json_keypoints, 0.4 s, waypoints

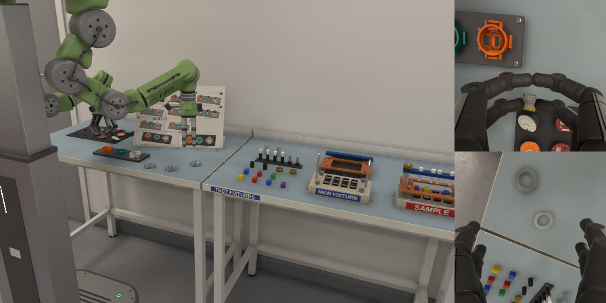R 372 -367 135, 0 0 -100, 89 46 0, 126, tips 18 -74 147, 18 74 147, -18 74 147, -18 -74 147. L 436 118 54, -23 -7 -97, -7 100 -6, 0, tips 19 8 130, 18 -5 130, -18 -15 131, -18 14 130. Base. Camera -878 -1041 612, 87 35 -36, 38 -92 1
{"right": {"points": [372.1, -366.6, 255.0, 307.5, -400.7, 135.1, 436.9, -332.9, 135.0], "thumb": [18.4, -73.8, 146.7], "index": [18.4, 73.7, 146.7], "middle": [-18.4, 73.7, 146.7], "ring": [-18.4, -73.7, 146.7]}, "left": {"points": [463.4, 126.9, 170.4, 435.4, 127.9, 53.3, 436.7, 107.9, 54.5], "thumb": [18.8, 8.4, 130.4], "index": [18.4, -4.5, 130.0], "middle": [-18.4, -14.7, 130.9], "ring": [-18.4, 13.7, 130.1]}, "base": [0.0, 0.0, 0.000]}

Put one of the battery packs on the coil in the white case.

{"right": {"points": [371.8, -366.9, 255.1, 307.3, -400.9, 135.0, 436.7, -333.1, 135.2]}, "left": {"points": [396.0, -1.2, 170.2, 383.2, -10.7, 50.9, 383.7, -30.5, 54.1], "thumb": [18.8, 7.1, 129.7], "index": [18.4, -2.3, 128.4], "middle": [-18.4, -10.8, 129.0], "ring": [-18.4, 11.3, 128.6]}, "base": [-0.1, 0.0, 0.000]}
